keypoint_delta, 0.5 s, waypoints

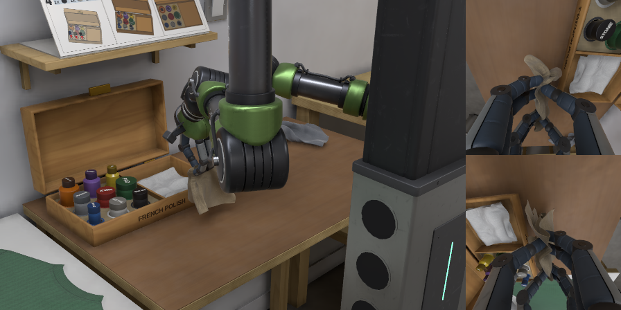R -19 559 1313, -15 99 -5, 69 7 -72, 0, tips 0 -5 142, 12 6 145, -12 7 145. L -75 561 1258, 7 99 15, -69 -6 72, 0, tips 0 5 141, 12 -9 144, -12 -10 145. Base. Camera 1527, 0 39 92, 100 -1 0

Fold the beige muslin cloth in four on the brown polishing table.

R505501504498500500498500500t500521487i500480490m500481490 L503500503494501504500502497t500482490i500517492m500518491 B500497500
